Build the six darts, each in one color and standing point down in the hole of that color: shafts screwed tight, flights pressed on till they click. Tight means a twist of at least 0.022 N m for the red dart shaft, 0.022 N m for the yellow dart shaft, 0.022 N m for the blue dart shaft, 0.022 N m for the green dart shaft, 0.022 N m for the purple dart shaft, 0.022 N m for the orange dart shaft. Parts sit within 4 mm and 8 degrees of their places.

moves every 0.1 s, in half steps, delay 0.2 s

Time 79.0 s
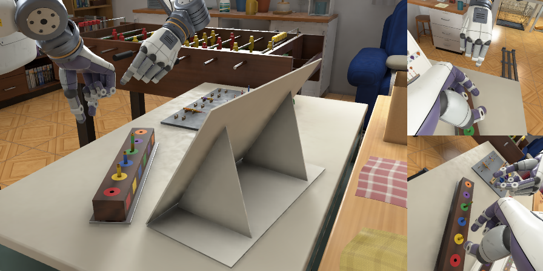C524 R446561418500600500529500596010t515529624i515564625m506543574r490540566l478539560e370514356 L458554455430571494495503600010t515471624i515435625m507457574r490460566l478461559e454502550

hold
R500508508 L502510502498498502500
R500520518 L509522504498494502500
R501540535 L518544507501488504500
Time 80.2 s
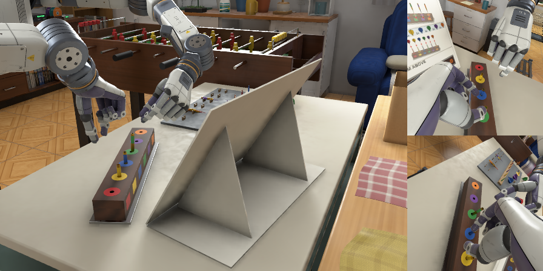C524 R446579433500600500529500596010t515529624i515564625m506543574r490540566l478539560e380520358 L467579458428565478473502596010t515471624i515435625m507457574r490460566l478461559e455519555

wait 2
L500500500
L500502498
L493508497
L482514493
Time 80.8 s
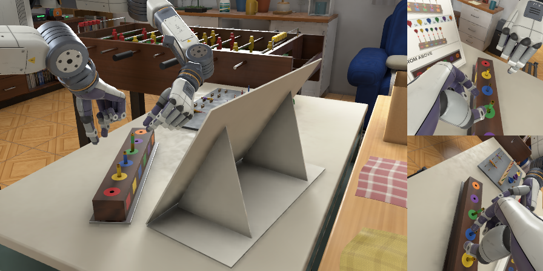C524 R446579433500600500529500596010t515529624i515564625m506543574r490540566l478539560e380520358 L468583459428565475469502595010t515471624i515435625m507457574r490460566l478461559e455522555

L474524491
L467530488
L469530488
L474522491
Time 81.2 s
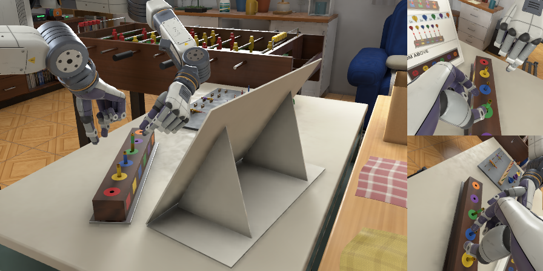C524 R446579433500600500529500596010t515529624i515564625m506543574r490540566l478539560e380520358 L465586457428565475469502595010t515471624i515435625m507457574r490460566l478461559e454523555

L483514495
L489508498
L498504498
hold
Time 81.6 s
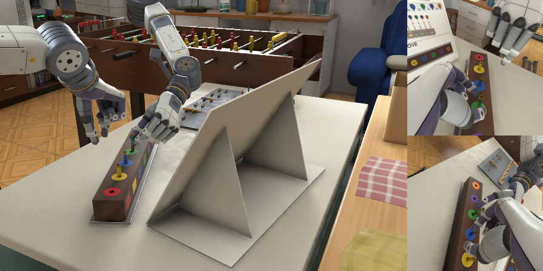C524 R446579433500600500529500596010t515529624i515564625m506543574r490540566l478539560e380520358 L460591456428565475469502595010t515471624i515435625m507457574r490460566l478461559e454526555

L500500500
hold
Lt500496500i500505500
hold
Lt500496500i501506500
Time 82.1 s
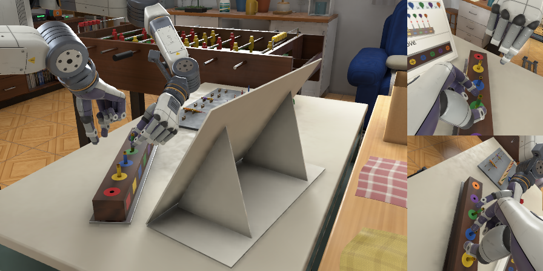C524 R446579433500600500529500596010t515529624i515564625m506543574r490540566l478539560e380520358 L459592455428565475469502595010t515471624i515435625m507457574r490460566l478461559e454526555

Lt500496500i501506500
Lt500496500i501505500
Lt500496500i501506500
Lt500496500i501506500
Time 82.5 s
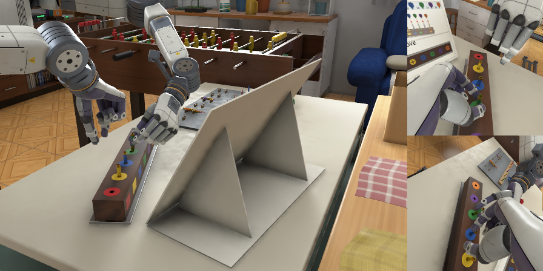C524 R446579433500600500529500596010t515529624i515564625m506543574r490540566l478539560e380520358 L459592455428565475469502595002t515466624i516443626m507457574r490460566l478461559e454526555

Lt500498500i500503499
Lt500495498i500506497m500500498r500499498l501499498
L500500500502502500500t500494498m500500497r500500497
Lt500492498i501508498m500500497l501500497
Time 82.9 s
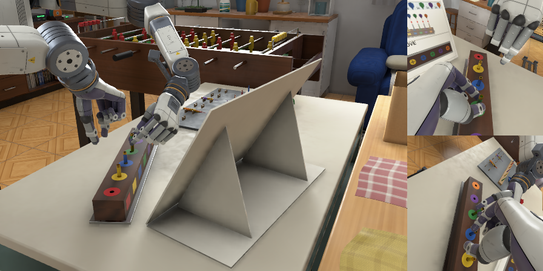C524 R446579433500600500529500596010t515529624i515564625m506543574r490540566l478539560e380520358 L459592455428565475469502595000t515465625i516445626m507457574r490460566l478461559e454526555

L500496500500500500500t501492498m500500497r500500497l500500498
L500492500m500500497r500500497l500500498
L500478500
L500468500m500500497r500499498l500499498
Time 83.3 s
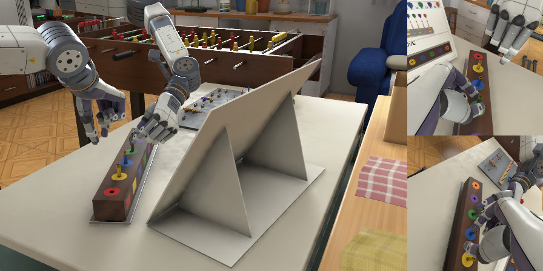C524 R446579433500600500529500596010t515529624i515564625m506543574r490540566l478539560e380520358 L459591455428565476469502595000t515464624i516446626m507457570r490460562l479461556e454526555

L500468500
L500474500
L500484500
R500500502
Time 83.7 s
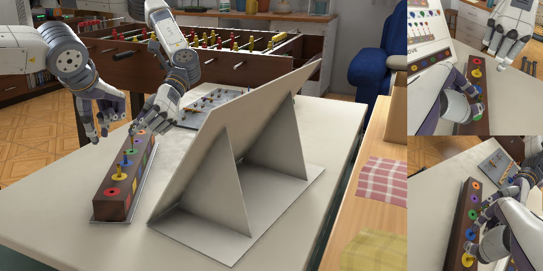C524 R446579433500600500529500596010t515529624i515564625m506543574r490540566l478539560e380520358 L459586456428565475469502595000t515464624i516446626m507457567r490459560l478459554e454522556

hold
hold
L498500500500496500500
L498500500502492500500
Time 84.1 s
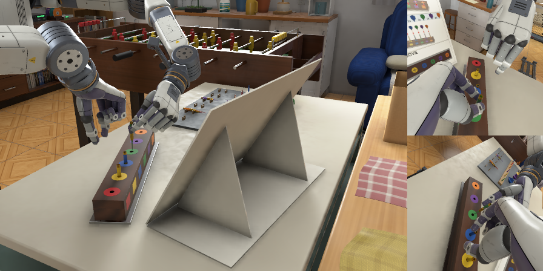C524 R446579433500600500529500596010t515529624i515564625m506543574r490540566l478539560e380520358 L460584456428565475469502595000t515464624i516446626m507457567r490459560l478459554e455521556

L498500502502484498500
L496498503504476497500
L496498503503470495500
L495498503503466495500
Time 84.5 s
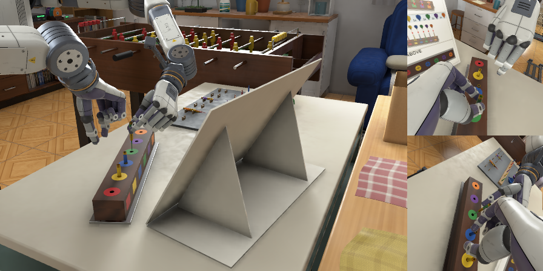C524 R446579433500600500529500596010t515529624i515564625m506543574r490540566l478539560e380520358 L459584455431566470461501592000t515464624i516446626m507457567r490459560l478459554e455519559

L495498503505464495500
L495498503505464497500
L495498503505468497500
L495500503504472497500
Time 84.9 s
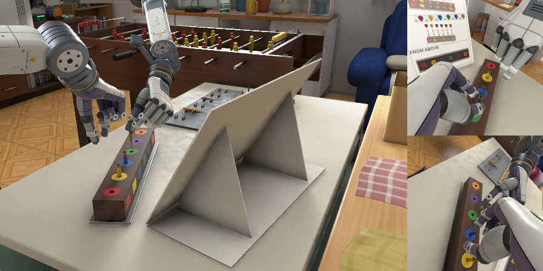C524 R446579433500600500529500596010t515529624i515564625m506543574r490540566l478539560e380520358 L459584456442569457440500580000t515464624i516446626m507457567r490459560l478459554e454513565

L498498500504480497500
L498500500502488500500
hold
hold
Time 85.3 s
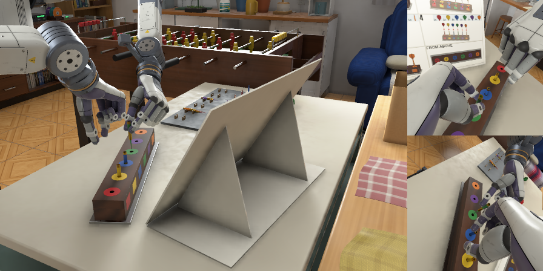C524 R446579433500600500529500596010t515529624i515564625m506543574r490540566l478539560e380520358 L458584456452571449427499568000t515464624i516446626m507457567r490459560l478459554e454507566

hold
L500504500498500500500
L500506500494498501500
L500512502492498502500
R500500500 L500516502492500502500
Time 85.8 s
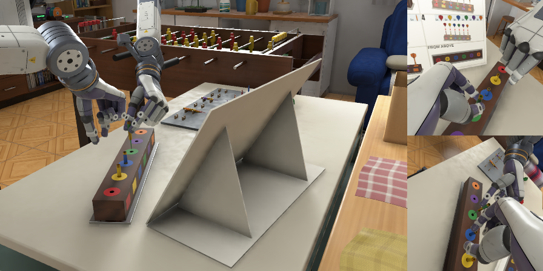C524 R446579433500600500529500596010t515529624i515564625m506543574r490540566l478539560e380520358 L458584456452571448426499567000t515464624i516446626m507457567r490459560l478459554e454506566

L500520502494500501500t502493498m500499499r500499499
L500520500
L500516500
hold
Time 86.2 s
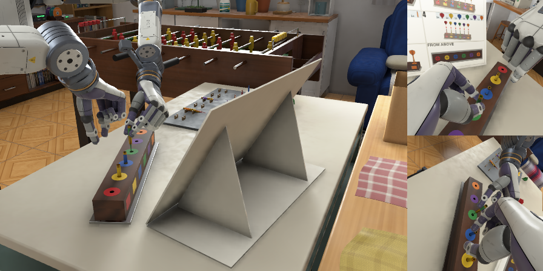C524 R446579433500600500529500596010t515529624i515564625m506543574r490540566l478539560e380520358 L458587456451567444426502567000t515464624i516446626m507457566r490459560l478459554e453515569

L500502500
hold
hold
hold
L500502500
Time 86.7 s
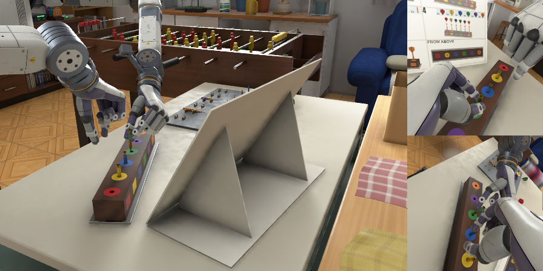C524 R446579433500600500529500596010t515529624i515564625m506543574r490540566l478539560e380520358 L458589456452567444425502567000t515464625i516446626m507456566r490458559l478459554e453517569

hold
L500506500
L500508500
L500508500
L500506500
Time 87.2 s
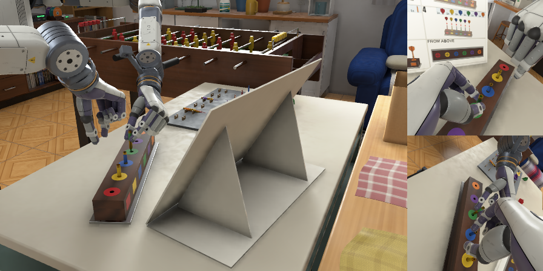C524 R446579433500600500529500596010t515529624i515564625m506543574r490540566l478539560e380520358 L458590456452567444425502567000t515464625i516446626m507456566r490458559l478459554e453518569

R500500500 L500506500
hold
hold
hold
L498500500
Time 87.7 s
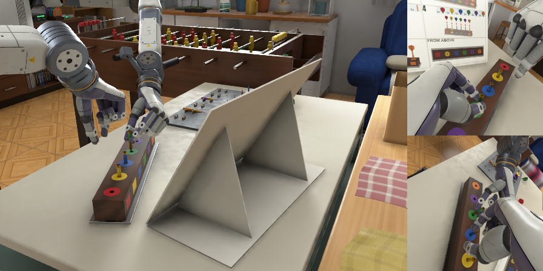C524 R446579433500600500529500596010t515529624i515564625m506543574r490540566l478539560e380520358 L458590456452567444425502567000t517464624i516446626m507456566r490458559l478459554e453519569

L500496500
L500488500
L500482498
L500478500
L500478500
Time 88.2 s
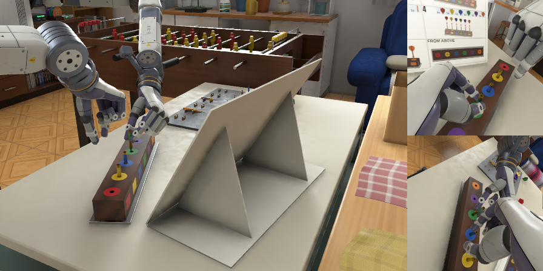C524 R446579433500600500529500596010t515529624i515564625m506543574r490540566l478539560e380520358 L458589456452567444425502567000t516464624i516446626m507456566r490458559l478459554e453517569

L500484500498500498500
L500490500
Lt499493498
hold
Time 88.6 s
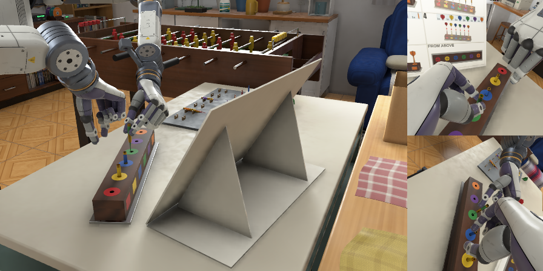C524 R446579433500600500529500596010t515529624i515564625m506543574r490540566l478539560e380520358 L458585456452567444425502567000t516464624i516446626m507456566r490458559l478459554e453514570

L500498500500502500500
hold
hold
L500504500502498502500
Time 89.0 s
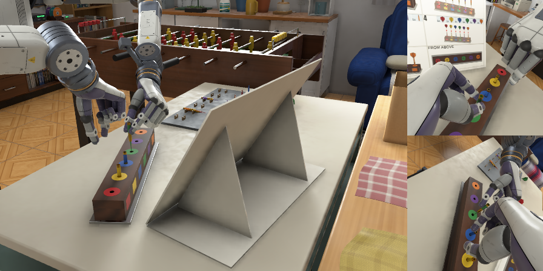C524 R446579433500600500529500596010t515529624i515564625m506543574r490540566l478539560e380520358 L458585456452567444426503567000t515464624i516446626m507456566r490458559l478459554e453514570

L500508500503498505500
L500516500
L500522500502500502500
L500520500
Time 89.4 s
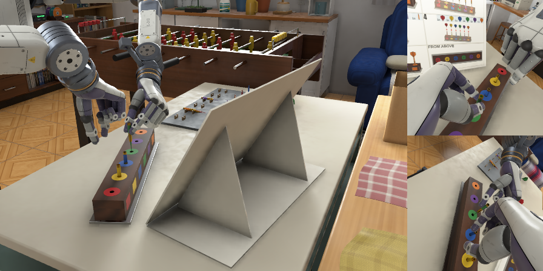C524 R446579433500600500529500596010t515529624i515564625m506543574r490540566l478539560e380520358 L458585456451567444425501567000t515464624i516446626m507456566r490458559l478459554e453513569

L500512500
L500506502
hold
hold
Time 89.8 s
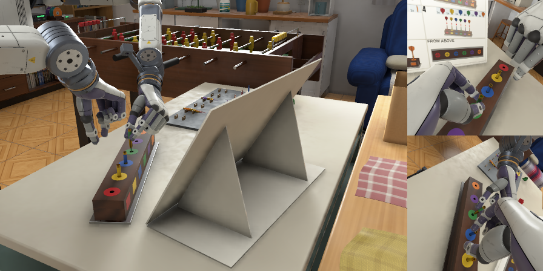C524 R446579433500600500529500596010t515529624i515564625m506543574r490540566l478539560e380520358 L458589456451567445425500567000t515464624i516446626m507456566r490458559l478459554e454516569

hold
L500502498
hold
L498506498
L500508500
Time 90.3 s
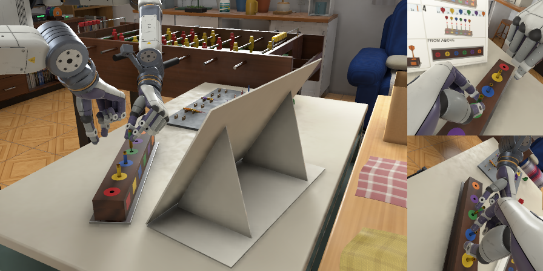C524 R446579433500600500529500596010t515529624i515564625m506543574r490540566l478539560e380520358 L458589456451567445425500567000t515464624i516446626m507456566r490458559l478459554e454516569

L500508500
hold
hold
L500500500
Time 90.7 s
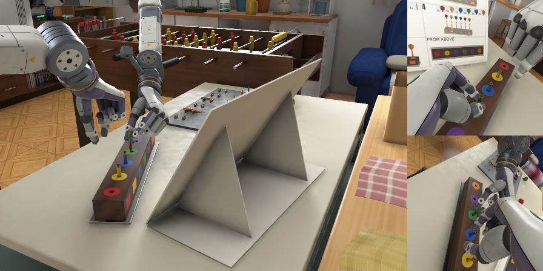C524 R446579433500600500529500596010t515529624i515564625m506543574r490540566l478539560e380520358 L458590456451567445425500567000t515464624i516446626m507456566r490458559l478459554e454517568

L500496500
L500490500
L500482500
L500478500
L500478502
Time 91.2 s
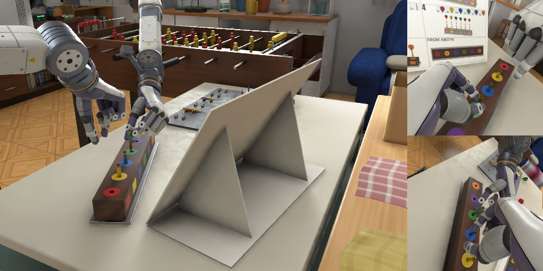C524 R446579433500600500529500596010t515529624i515564625m506543574r490540566l478539560e380520358 L458589456451567445425500567000t515464624i516446626m507456566r490458559l478459554e454516568

L500482502502500502500
L500488500
L500494498502502500500
hold
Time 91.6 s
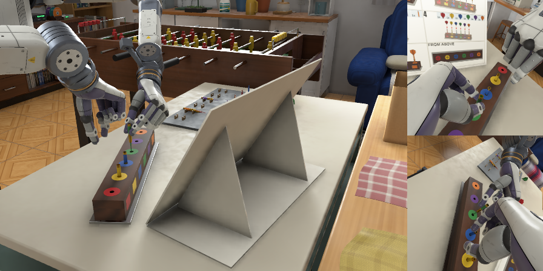C524 R446579433500600500529500596010t515529624i515564625m506543574r490540566l478539560e380520358 L458585456451567445425499566000t515464624i516446626m507456566r490458559l478459554e454512568

hold
hold
L500504500498500500500t501494498
L500510500
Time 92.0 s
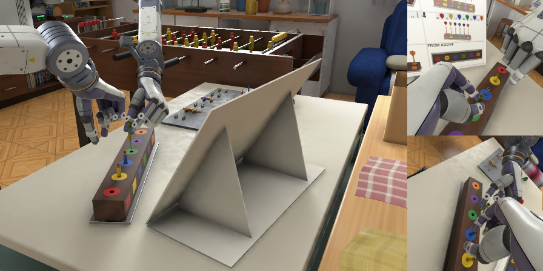C524 R446579433500600500529500596010t515529624i515564625m506543574r490540566l478539560e380520358 L458585456450568446426499567000t515464624i516446626m507456566r490458559l478459554e454510568

L500518500
L500520500
L500518498
L500512498
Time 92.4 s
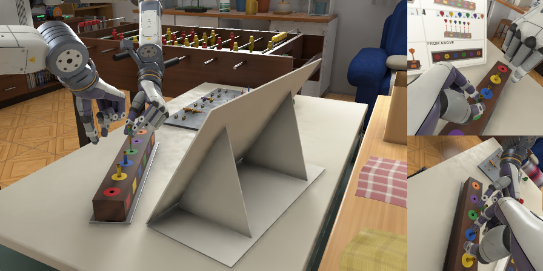C524 R446579433500600500529500596010t515529624i515564625m506543574r490540566l478539560e380520358 L458587456450567446426499567000t515464624i516446626m507456566r490458559l478459554e454513568

hold
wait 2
L500502500
L500504500
L500506500
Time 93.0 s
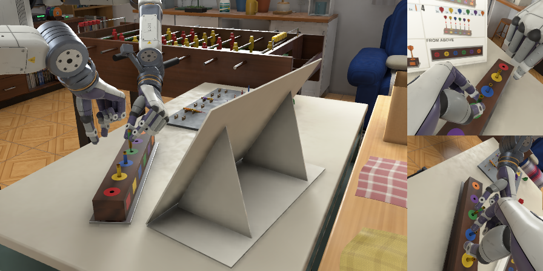C524 R446579433500600500529500596010t515529624i515564625m506543574r490540566l478539560e380520358 L458589456450567445426499567000t515464624i516446626m507456566r490458559l478459554e454515568

L498508500
L498508500
hold
L502502500
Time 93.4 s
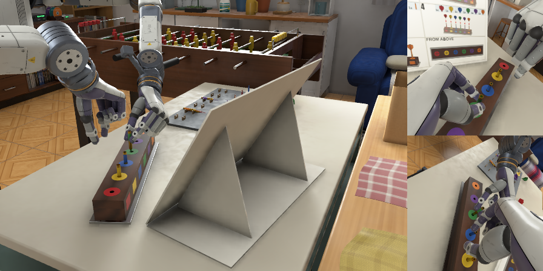C524 R446579433500600500529500596010t515529624i515564625m506543574r490540566l478539560e380520358 L458590456450567446426499567000t515464624i516446626m507456566r490458559l478459554e454517568

hold
hold
hold
hold
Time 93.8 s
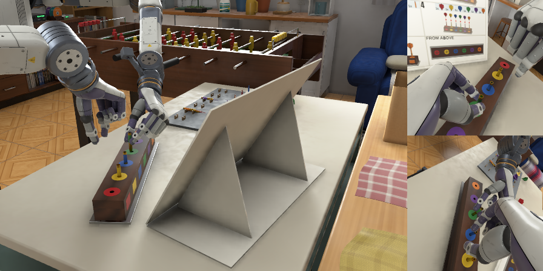C524 R446579433500600500529500596010t515529624i515564625m506543574r490540566l478539560e380520358 L458591456450567445426499567000t515464624i516446626m507456566r490458559l478459554e454517568

L500502500
L500506500502498498500
L500510500
L500514500502500498500
L500518500
L498518500
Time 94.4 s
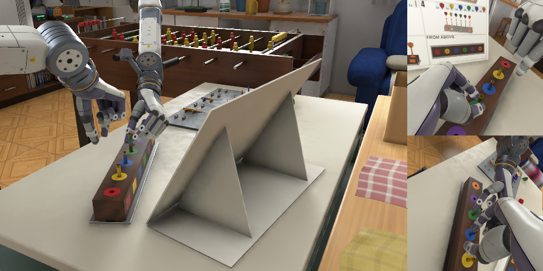C524 R446579433500600500529500596010t515529624i515564625m506543574r490540566l478539560e380520358 L458592456451568446425500566000t515464624i516446626m507456566r490458559l478459554e454518567

L500512500
L500506500
hold
hold
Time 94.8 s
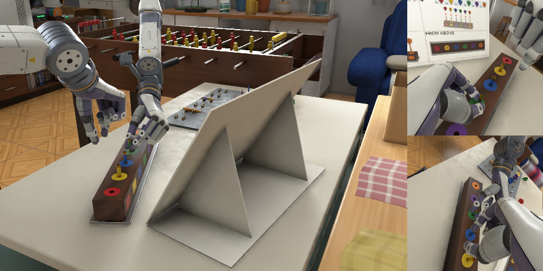C524 R446579433500600500529500596010t515529624i515564625m506543574r490540566l478539560e380520358 L458595456451569446426500567000t515464624i516446626m507456566r490458559l478459554e454520567

hold
Lt501497500i501504499
Lt500501500i500501500
Lt500502500i500498500
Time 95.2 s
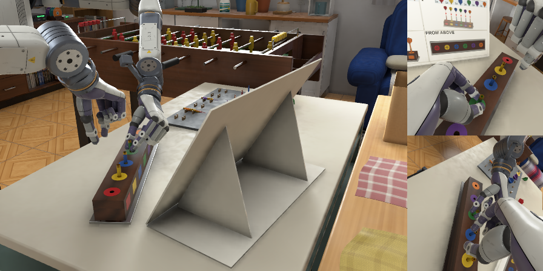C524 R446579433500600500529500596010t515529624i515564625m506543574r490540566l478539560e380520358 L458596456451569446425500567000t515464624i516446626m507456566r490458559l478459554e454521567

Lt500504500i499496500
Lt500509500i499488499m500500502r500501502l500500501
Lt500509499i498484498m500501505r500500502l501501503
Lt500504500i499489499m500500506r500500502l500501504
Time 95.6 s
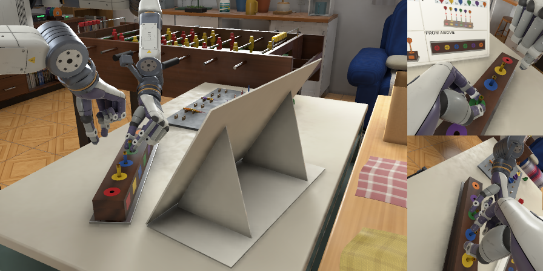C524 R446579433500600500529500596010t515529624i515564625m506543574r490540566l478539560e380520358 L458596456451569446425500567002t515468625i516445626m507456566r490458559l478459554e454521567

Lt500499500i500497499m499500505r500500502
Li500503500r500500502l500501502
Lm500500502l501500501
Lm500500502r500500502l501500501
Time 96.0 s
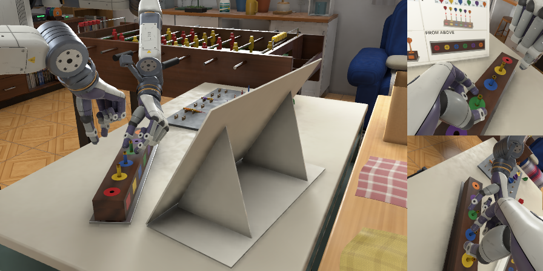C524 R446579433500600500529500596010t515529624i515564625m506543574r490540566l478539560e380520358 L458596456451569446426500567014t515473624i515432626m506456572r490458562l478460558e454521567

hold
Lr500500502l500500501
Lr500501501
L502496502r500501501
L505488503r500501501
L508474509
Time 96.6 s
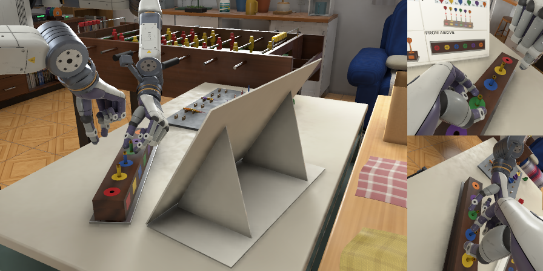C524 R446579433500600500529500596010t515529624i515564625m506543574r490540566l478539560e380520358 L458596456451569446426500567011t515472625i515435625m506456574r490459565l479461559e454521567

L513460514
L513458516
L511468512
L506482507
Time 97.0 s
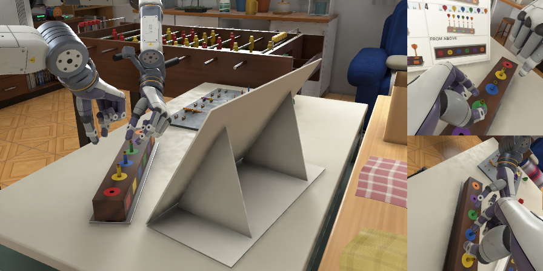C524 R446579433500600500529500596010t515529624i515564625m506543574r490540566l478539560e380520358 L460590458452569446425500567011t515472625i515435625m506456574r490460566l479461560e454516569

hold
L502498500
hold
hold
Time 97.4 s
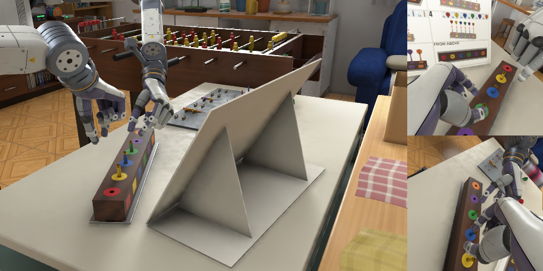C524 R446579433500600500529500596010t515529624i515564625m506543574r490540566l478539560e380520358 L461586459451569446425500567011t515472625i515435625m506456574r490460566l479461560e453512570

L502500508502502498500
L506502519505506495500
L512502536510512490500
L514504550513516485500
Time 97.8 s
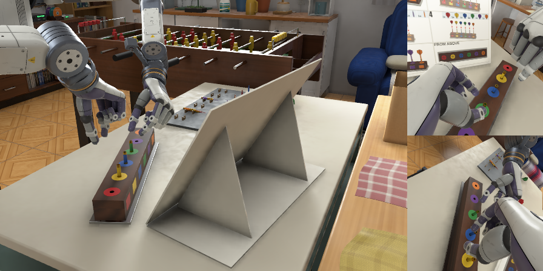C524 R446579433500600500529500596010t515529624i515564625m506543574r490540566l478539560e380520358 L461586460452570447426500567011t515472625i515435625m506456574r490460566l479461560e453511570

L519504563514520481500
L521506571516522478500
L522506575518524478500
L522506577520524478500
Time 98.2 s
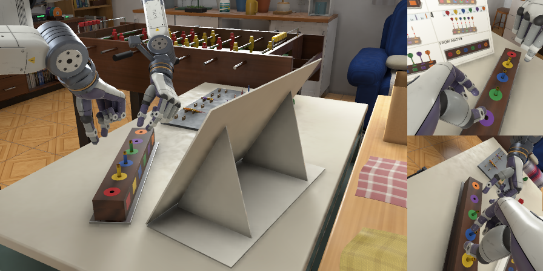C524 R446579433500600500529500596010t515529624i515564625m506543574r490540566l478539560e380520358 L465588471455579459435501576011t515472625i515435625m506456574r490460566l479461560e452505573

L522508577519524476500
L520508576517524474500
L520508576513524475500
L520506576511524475500
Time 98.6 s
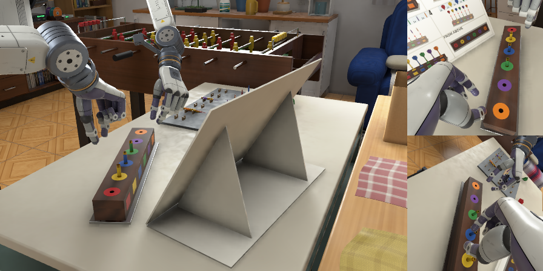C524 R446579433500600500529500596010t515529624i515564625m506543574r490540566l478539560e380520358 L470590488464591478449501586011t515472625i515435625m506456574r490460566l479461560e450496577

L520508578511524473500
L520508578512526471500
L520508578510526471500
L518508578509524474500
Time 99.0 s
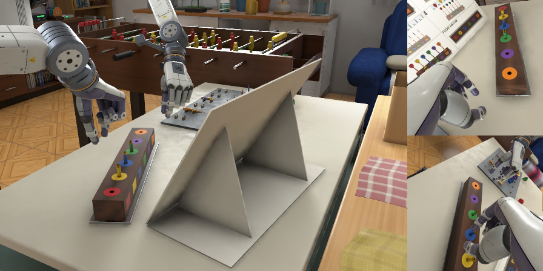C524 R446579433500600500529500596010t515529624i515564625m506543574r490540566l478539560e380520358 L474591504479597490465502593011t515472625i515435625m506456574r490460566l479461560e446493585

L518508578508522472500
L518508578506524472500e468516562
L518510578504524471500e461538576
L519512580502524471500e453552581
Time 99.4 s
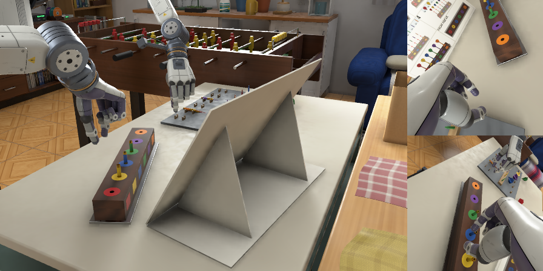C524 R446579433500600500529500596010t515529624i515564625m506543574r490540566l478539560e380520358 L479593521499600499482501598011t515472625i515435625m506456574r490460566l479461560e441493595

L519510582502524471500e444560583
L521510581500524471500
L519510582500524471500
L521510581500524469500
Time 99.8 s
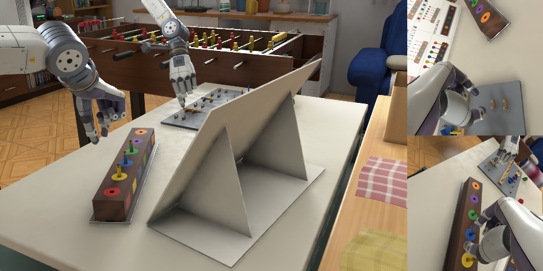C524 R446579433500600500529500596010t515529624i515564625m506543574r490540566l478539560e380520358 L483595538520598499499501600011t515472625i515435625m506456574r490460566l479461560e432502611

L521512579498524470500
L519512582494522473500
L519512582492522473500
L519512584492524471500
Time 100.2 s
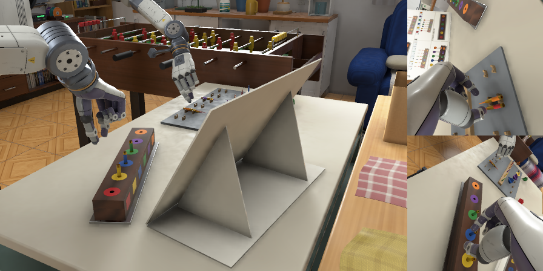C524 R446579433500600500529500596010t515529624i515564625m506543574r490540566l478539560e380520358 L488597554539592493517501599011t515472625i515435625m506456574r490460566l479461560e420513622

L521512583492526471500
L521512581492524471500
L519512574490522473500
L517510564493518477500
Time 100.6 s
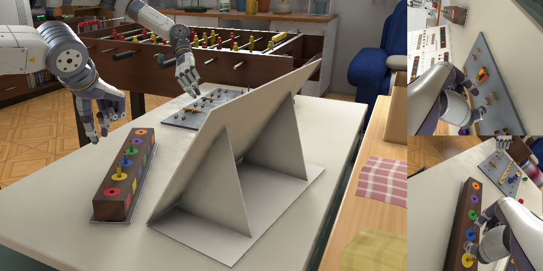C524 R446579433500600500529500596010t515529624i515564625m506543574r490540566l478539560e380520358 L493599571554581479533501594011t515472624i515435625m506456574r490460566l479461560e411521628

L514506546494514483500
L508504527498508490500
L504502511499504496500
hold
